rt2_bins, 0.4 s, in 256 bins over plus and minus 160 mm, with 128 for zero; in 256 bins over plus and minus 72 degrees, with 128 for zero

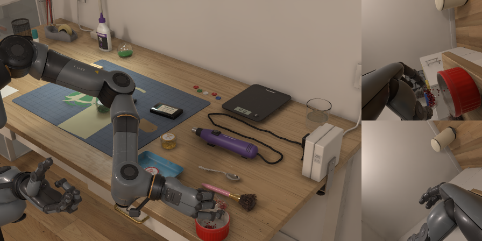R 515 27 1035, 58 25 78, 81 -4 -59, 70, tips 17 3 124, 28 90 125, 6 90 124, -13 40 67. L 684 333 855, 26 87 -41, -97 24 -10, 25, tips 17 -20 123, 26 -77 125, 6 -45 64, -14 -43 57. Camera 1287 -421 1710, -58 62 -53, 75 66 -3

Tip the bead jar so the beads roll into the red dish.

0 128 128 128 128 128 128 68 128 128 128 128 128 128 128 128 128 128 128 128 127 125 128 148 121 127 230 128 128 128 128 128 128 128 128 128 128 128 128
